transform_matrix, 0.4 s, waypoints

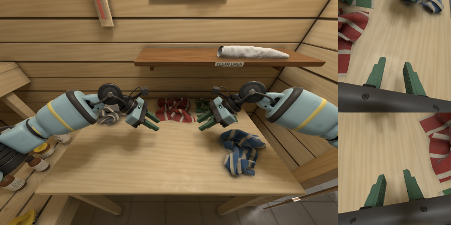R 539 -137 905, 1 66 -75, 100 -1 0, 34. L 539 54 905, 0 -68 -73, -100 1 -1, 34. Base. Head 0 42. Camera 215 0 1263, 74 0 -67, 0 -100 0
right matrix: 0.003 1.000 0.008 0.539 0.754 -0.008 0.657 -0.137 0.657 0.004 -0.754 0.905; gripper: 0.034
left matrix: -0.012 -1.000 -0.001 0.539 -0.731 0.009 -0.682 0.054 0.682 -0.007 -0.731 0.905; gripper: 0.034
base: 0.000 0.000 0.000
head: -0.002 0.732

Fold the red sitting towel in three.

right matrix: 0.002 1.000 0.008 0.564 0.740 -0.007 0.672 -0.134 0.673 0.005 -0.740 0.867
left matrix: -0.011 -1.000 -0.001 0.567 -0.739 0.009 -0.673 0.061 0.673 -0.006 -0.739 0.867
head: -0.004 0.732
